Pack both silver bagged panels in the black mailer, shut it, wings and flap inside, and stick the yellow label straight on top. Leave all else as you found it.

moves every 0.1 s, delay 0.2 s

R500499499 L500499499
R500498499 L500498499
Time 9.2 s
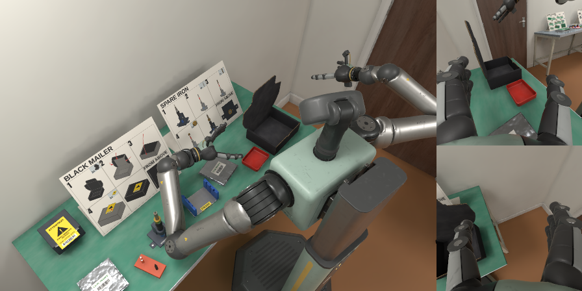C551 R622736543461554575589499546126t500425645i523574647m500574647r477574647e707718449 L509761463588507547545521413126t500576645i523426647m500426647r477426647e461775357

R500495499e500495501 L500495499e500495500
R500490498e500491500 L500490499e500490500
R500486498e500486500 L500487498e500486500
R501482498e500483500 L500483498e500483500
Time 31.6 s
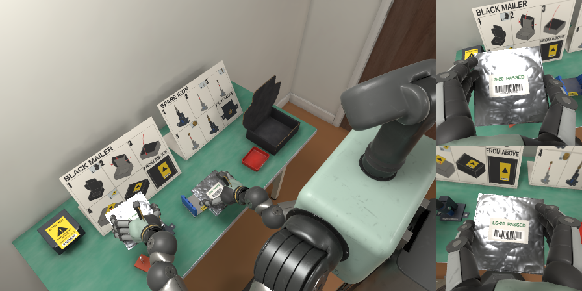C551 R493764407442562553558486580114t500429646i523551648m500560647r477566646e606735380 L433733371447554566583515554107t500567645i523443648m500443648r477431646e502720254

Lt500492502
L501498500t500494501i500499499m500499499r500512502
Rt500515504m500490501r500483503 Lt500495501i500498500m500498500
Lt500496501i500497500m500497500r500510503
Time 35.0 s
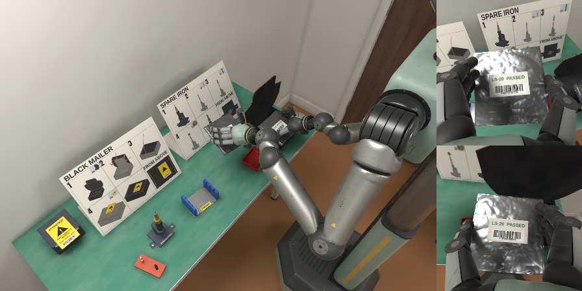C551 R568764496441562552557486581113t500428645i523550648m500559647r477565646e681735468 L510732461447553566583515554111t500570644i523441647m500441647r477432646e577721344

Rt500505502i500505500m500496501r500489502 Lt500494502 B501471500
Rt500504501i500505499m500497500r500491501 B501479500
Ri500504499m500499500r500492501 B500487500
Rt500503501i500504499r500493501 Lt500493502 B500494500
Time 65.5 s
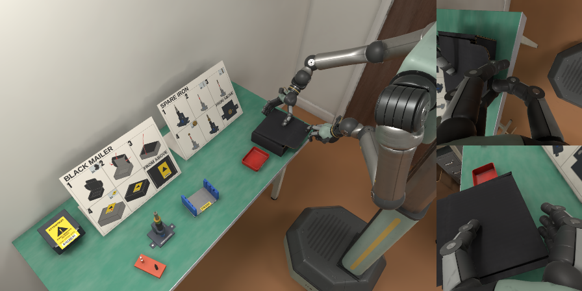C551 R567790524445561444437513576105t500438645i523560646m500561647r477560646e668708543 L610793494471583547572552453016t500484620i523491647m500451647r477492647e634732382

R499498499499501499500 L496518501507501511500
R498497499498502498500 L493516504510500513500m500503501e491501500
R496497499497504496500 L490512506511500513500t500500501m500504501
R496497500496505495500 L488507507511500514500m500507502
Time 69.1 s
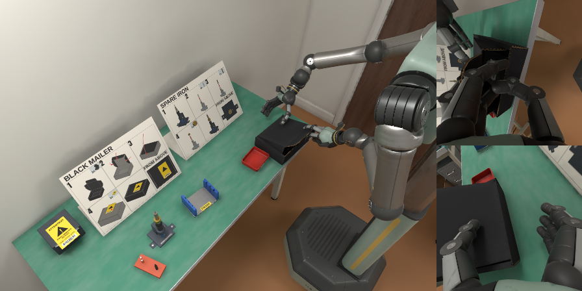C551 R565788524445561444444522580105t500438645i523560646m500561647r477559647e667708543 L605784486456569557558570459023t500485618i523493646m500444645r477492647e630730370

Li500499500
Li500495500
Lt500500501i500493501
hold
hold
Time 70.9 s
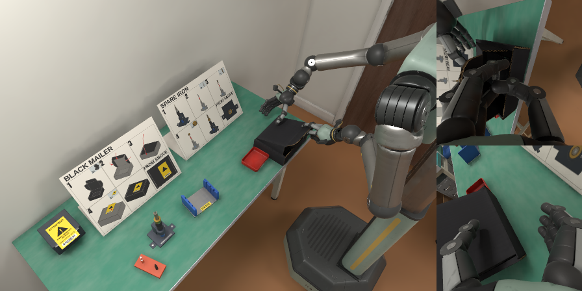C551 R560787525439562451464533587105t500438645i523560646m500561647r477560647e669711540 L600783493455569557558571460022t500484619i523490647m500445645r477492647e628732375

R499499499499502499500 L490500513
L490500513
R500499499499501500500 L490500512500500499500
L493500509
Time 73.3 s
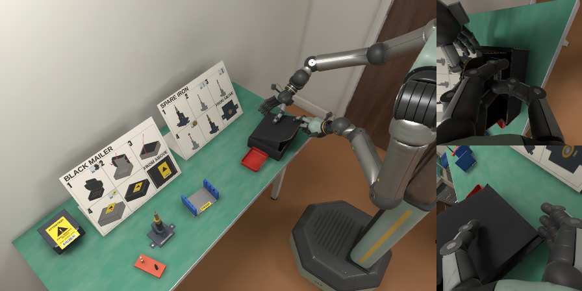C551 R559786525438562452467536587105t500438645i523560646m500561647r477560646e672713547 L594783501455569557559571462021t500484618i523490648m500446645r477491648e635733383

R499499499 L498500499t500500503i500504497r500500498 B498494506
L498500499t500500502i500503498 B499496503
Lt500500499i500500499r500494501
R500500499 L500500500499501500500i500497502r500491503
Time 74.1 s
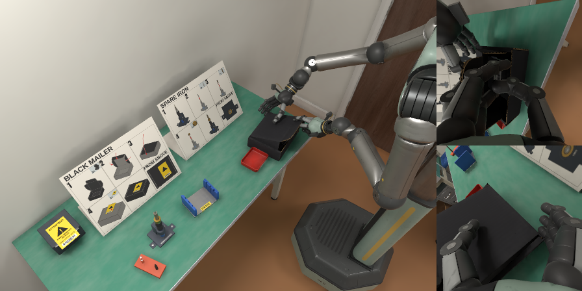C551 R559786525438562452467536587105t500438645i523560646m500561647r477560647e672713548 L594783501455569557559571462021t500484619i523492647m500446645r477493646e637733383

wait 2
R501499499500500500500 L501499499500500500500t500500501m500497501r500498501
Lt500500502m500496501
Lt500500502m500496501r500497501
L500500500m500497501
Lt500500499i500498500m500498501
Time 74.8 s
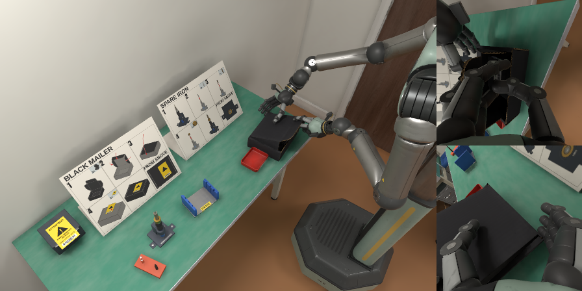C551 R559786525438562451467536587105t500438645i523560646m500561647r477560647e672713548 L594783501454568557559571462026t500485619i523493646m500441645r477492647e637733382

Rr500497501 Lt500500498i500498501m500499501r500499500
Lm500499502r500501500
hold
hold
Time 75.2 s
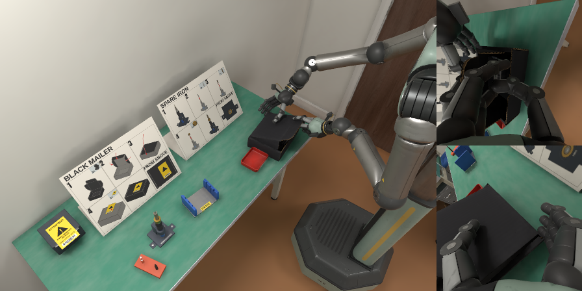C551 R559786525438562451467536587105t500438645i523560646m500561647r477560647e672713548 L594783501454569557559571462031t500484619i523492647m500436646r477491647e637733383

Li500500499m500494499r500501499
Lm500492498
Lt500500501i500499499m500491497
R500499499500500500500 Li500497500m500492497
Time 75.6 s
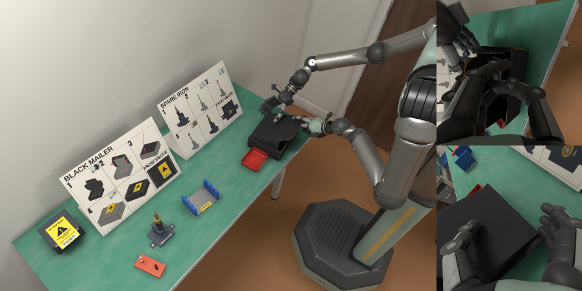C551 R559786525438562451467536587105t500438645i523560646m500561647r477560647e672713548 L594783501454569557559571462038t500484619i523493646m500429645r477492646e637733383

R500499499500498500500 L502498499t500500502i500496501
R500499498500495500500r500497500 L504497497t500500502i500495502m500499501
R500500498500491500500 L507496495i500500501
R499500497500489500500 L509495493t500500499i500502501m500501502
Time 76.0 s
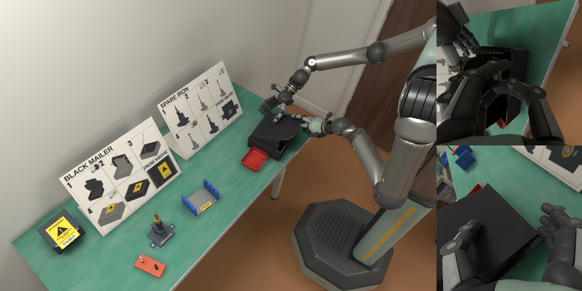C551 R559786525440562449464536586105t500438645i523560646m500561647r477559647e670712549 L595783501455569557559571462046t500485620i523490646m500421643r477492646e638733382

R498499496501490500500 L511494492i500503500m500500501
R497499494501492501500r500502500 L512491491
R497500492501495501500 L512489489t500500498
R497500489501496501500 L513488489t500500499
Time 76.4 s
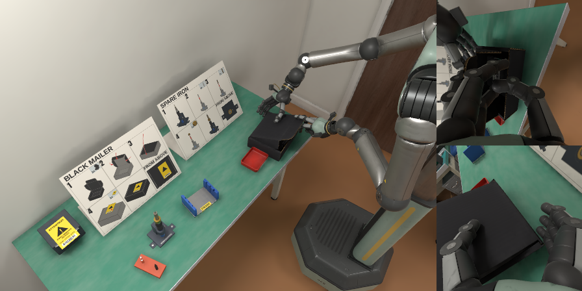C551 R558786523447561441451535580105t500438645i523560646m500561647r477557647e660707548 L599780498455569557560571462045t500484619i523492647m500422644r477492646e640732380

R497500488502497502500r500502500 L513490490499499500500
R498501489503497503500 L510494491497498499500t500500501
R502503492505496505500t500501500 L506501493495496498500
R504503495506494507500 L503508496493495496500t500500501
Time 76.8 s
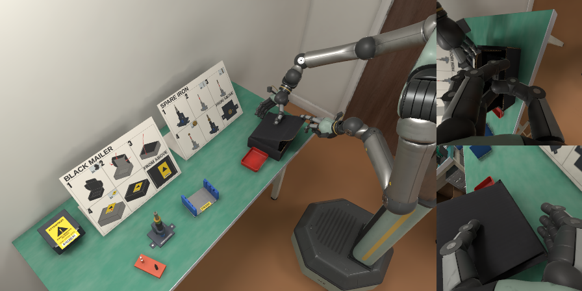C551 R556787519449561440447533578105t500438645i523560646m500561647r477559647e657706546 L604777494455570555560570461045t500484618i523492647m500422645r477492646e644731377

R507504497507493507500 L500512498491494495500t500500501
R508504498507492508500 L499513498490493496500t500500502
R507503498506493507500 L499512499492495496500
R505502498504495505500t500499500 L499509499494496497500t500500499
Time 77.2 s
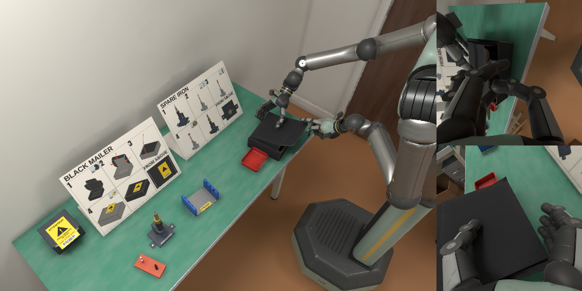C551 R559789517449561440435518574104t500439645i523560646m500561647r477560647e660708547 L604781492455579541568560459045t500484620i523492647m500422645r477492646e649733387

hold
hold
R501500499501500500500
hold
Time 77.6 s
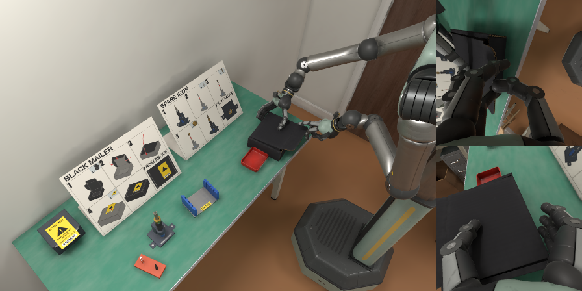C551 R560789517449561440431513572104t500439645i523560646m500561647r477560647e661708547 L604784492456582535571556458045t500484619i523492647m500422645r477492646e650733392

hold
Lm500506502
Lt500500501m500507503
Rt500499500 Lm500508502
Lt500500502m500507502
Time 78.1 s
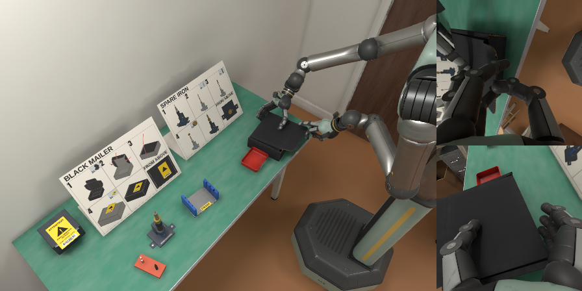C551 R560789517449561440432513572104t500439645i523560646m500561647r477560647e661708548 L604784492456582535571556458042t500484619i523492647m500424645r477492646e650733392

hold
Lm500505501
Lt500500499m500505501
Lm500504500
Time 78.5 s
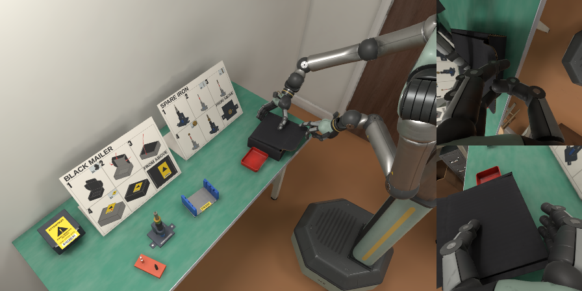C551 R560789517449562440432513572105t500438645i523560646m500561647r477560647e661708548 L604784492456582535571556458034t500484621i523492647m500433648r477492646e650733392

Lt500500498m500504500
Lm500504500
Lm500504500
Lm500504500
L501500499m500504500
L501503499499500499500t500500501m500504500
R501499498 L502507498m500504499
L502510498499500499500t500500502m500504500
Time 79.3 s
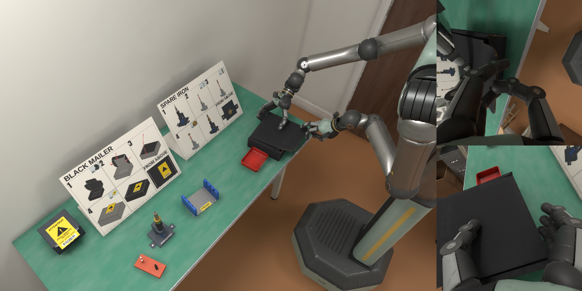C551 R560789517449562440432513572105t500438645i523560646m500561647r477560647e661708548 L604785492456583535572555458024t500484619i523492647m500443648r477492646e651733392

L503513498499500498500t500501502m500504499
R501499499 L503514498m500504499
L503514497499500499500t500500499m500504499
L502515498500500500500t500500497m500505499
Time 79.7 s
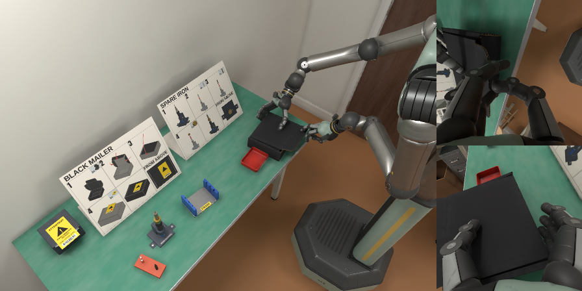C551 R560789517449562440431513572105t500438645i523560646m500561647r477560647e661708548 L605790491458584534573554457021t500485621i523492647m500447647r477492646e651733392

Rt500501500 L501515499502500502500m500507499
L499515500504500505500m500509500
R501498498499501499500 L498516501505501508500m500512500
R500498498 L495515502506501510500m500512501
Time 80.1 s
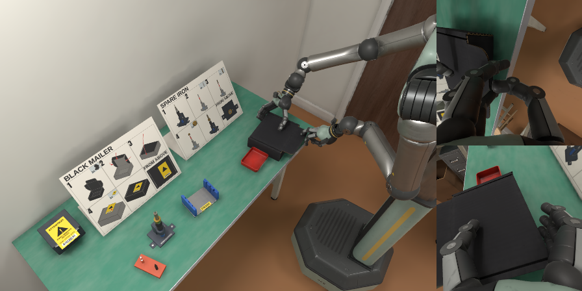C551 R560789517449562440431513572105t500438645i523560646m500561647r477560647e661708548 L605796491456583535571556458019t500485618i523492647m500448646r477492646e651733390

R499499499499501499500 L493513504507500511500t500500501e492501498
R499499500499501499500 L493510504506500509500m500509502
R500499500499501499500r500499500 L494507504505500506500t500500502m500507503
R500499500 L495505503502500503500t500500502m500505503
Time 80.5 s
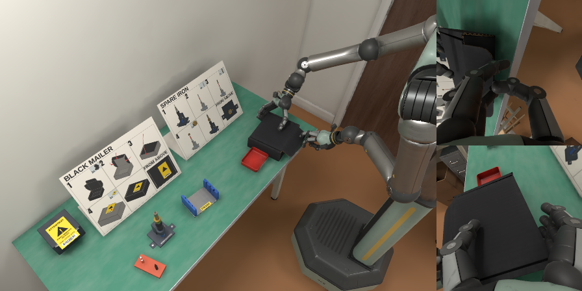C551 R560789517449561440433515573104t500439645i523560646m500561647r477561647e661708547 L602801493442569543560572465015t500484619i523492647m500452646r477492646e649733389

Lt500500502m500503502
Lm500500501
Lt500500499m500498501
Rr500499500 Lm500495499
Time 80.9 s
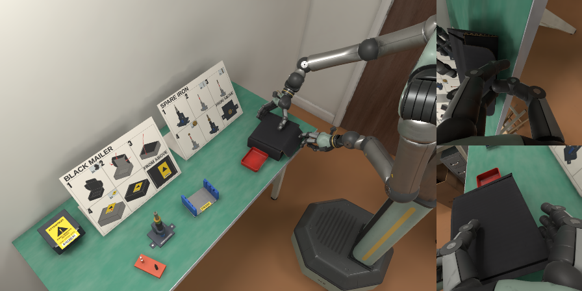C551 R560789517449561440433516573104t500439645i523560646m500561647r477561647e661708547 L602802494440566545557575467014t500485621i523492647m500453648r477492646e649733389

Lt500500497m500494498
Rr500498500 Lm500494497
Rr500497500 Lt500500499
hold
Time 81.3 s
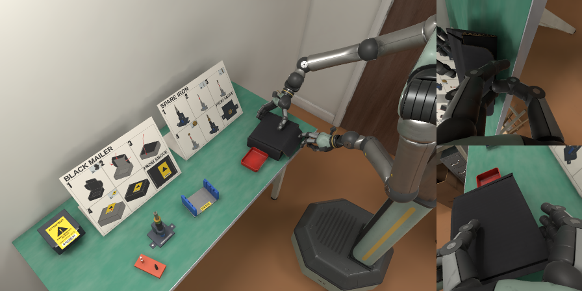C551 R560789517449561440433516573104t500439645i523560646m500561647r477562646e661708547 L602802494440566545558575467018t500484618i523492647m500449646r477492646e649733389

Lt500500501m500501502
Rr500496501 Lm500505503
Lt500500501
Lt500500501m500505503
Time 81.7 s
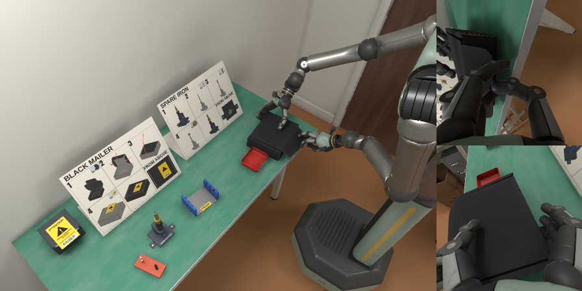C551 R560789517449561440433516573104t500439645i523560646m500561647r477561646e661708547 L601802494440566545558575467020t500484619i523492647m500447645r477492646e649733389

Lt500500502m500506503
Rr500495501 Lm500508503
Lt500500499m500510501
R501499499500501499500 L498501501500501500500m500510500
